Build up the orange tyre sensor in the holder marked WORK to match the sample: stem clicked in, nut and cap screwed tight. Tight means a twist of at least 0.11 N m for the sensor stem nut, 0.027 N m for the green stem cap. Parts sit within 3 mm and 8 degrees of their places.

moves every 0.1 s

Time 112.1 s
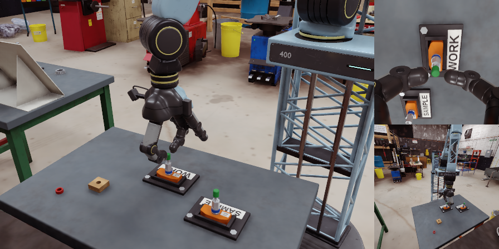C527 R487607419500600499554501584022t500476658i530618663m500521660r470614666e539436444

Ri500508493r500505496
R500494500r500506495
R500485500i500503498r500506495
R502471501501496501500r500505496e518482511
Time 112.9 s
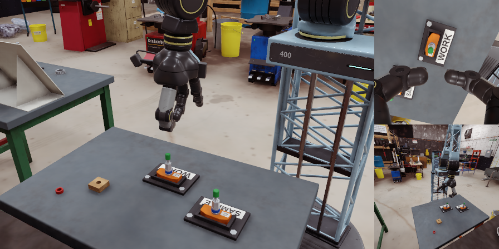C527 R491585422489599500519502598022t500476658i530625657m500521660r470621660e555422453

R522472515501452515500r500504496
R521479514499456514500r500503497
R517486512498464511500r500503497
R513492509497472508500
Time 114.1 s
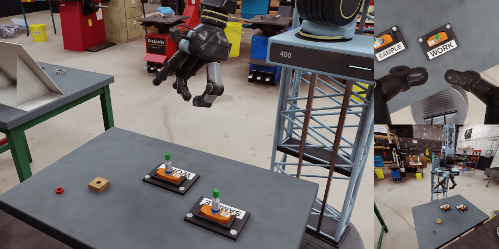C527 R501576428472594480446502584022t500476658i530625657m500521660r470624658e567411476

hold
hold
hold
hold
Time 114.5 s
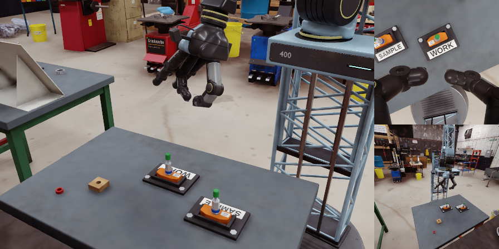C527 R501576428472594480446502584022t500476658i530625657m500521660r470625657e567411476

hold
hold
hold
hold
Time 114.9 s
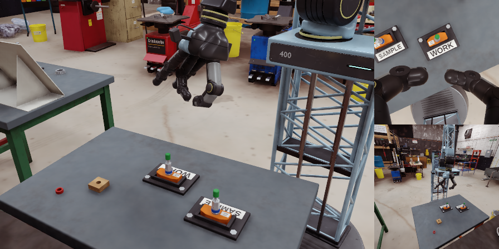C527 R501576428472594480446502584022t500476658i530625657m500521660r470625657e567411476

done
